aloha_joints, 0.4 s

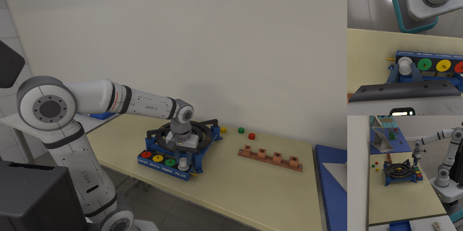R joints 43 -15 131 3 60 -35, 286 -196 70, 9 -2 -100, 16 99 0, 31. Torso joints 234. Base. Camera -313 -282 560, 88 17 -43, 17 -98 -4
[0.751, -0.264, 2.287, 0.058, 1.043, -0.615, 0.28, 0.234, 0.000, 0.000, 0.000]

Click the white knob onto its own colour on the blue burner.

[0.751, -0.253, 2.308, 0.059, 1.010, -0.618, 0.17, 0.234, 0.000, 0.000, 0.000]
